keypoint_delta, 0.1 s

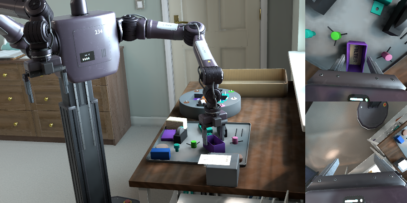R -380 378 1243, 0 100 0, 81 0 59, 110. L 198 729 1527, 0 100 0, 94 0 33, 69. Base. Camera 778, -3 33 94, 100 9 0

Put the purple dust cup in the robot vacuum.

R500500500 L500500500462500486537500513 B500500500
